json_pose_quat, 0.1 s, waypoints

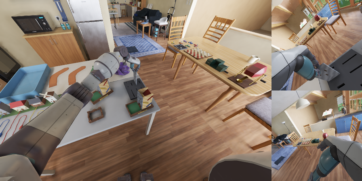R 338 -594 608, 73 31 -61, 36 -93 -5, 119, tips 21 -14 152, 30 130 154, 6 130 155. L 880 -57 190, 19 1 -98, -27 96 -4, 1, tips 22 -46 153, 31 -67 155, 6 -68 154. Base. Head -4 48. Camera 127 -6 731, 66 -5 -75, -8 -100 0
{"right": {"position": [0.338, -0.594, 0.608], "rotation": [0.102, -0.885, -0.155, -0.428], "gripper": 0.119, "thumb": [0.021, -0.014, 0.152], "index": [0.030, 0.130, 0.154], "middle": [0.006, 0.130, 0.155]}, "left": {"position": [0.880, -0.057, 0.190], "rotation": [0.095, -0.139, 0.986, -0.009], "gripper": 0.001, "thumb": [0.022, -0.046, 0.153], "index": [0.031, -0.067, 0.155], "middle": [0.006, -0.068, 0.154]}, "base": [0.000, 0.000, 0.000], "head": [-0.076, 0.843]}

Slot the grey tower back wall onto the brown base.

{"right": {"position": [0.338, -0.593, 0.608], "rotation": [0.102, -0.885, -0.152, -0.427]}, "left": {"position": [0.876, -0.059, 0.219], "rotation": [0.097, -0.138, 0.986, -0.007], "gripper": 0.000, "thumb": [0.023, -0.065, 0.146], "index": [0.029, -0.053, 0.150], "middle": [0.007, -0.063, 0.152]}, "head": [-0.088, 0.844]}
